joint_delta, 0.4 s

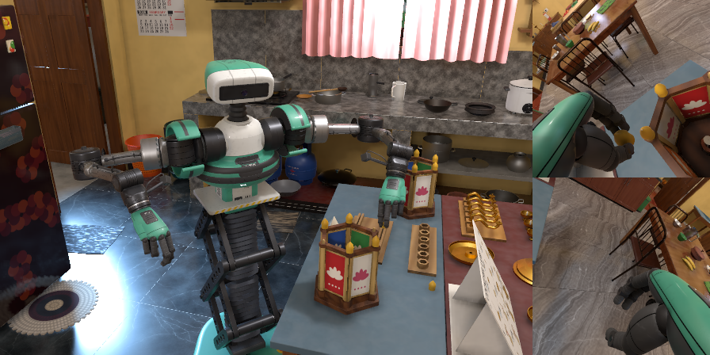R joints 102 104 -89 122 91 -62 3, 397 -400 332, 0 0 -100, 96 26 0, 34, tips 15 22 124, 24 71 125, 6 72 125, -10 40 66, -21 39 60. L joints 82 75 -74 103 103 -60 -23, 492 278 308, 0 -2 -100, -67 74 -2, 16, tips 15 -33 125, 21 -64 127, 4 -64 127, -10 -40 66, -21 -39 59. Torso joints 319. Base. Camera 1491 -624 1031, -82 41 -40, 45 89 -2

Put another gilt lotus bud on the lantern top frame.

R502501504501502496500501t500500500i500500500r500500500l501500499 L536480494606557476461485t500487496i500506499m501507497r500500499l500500500 T497 B500500500
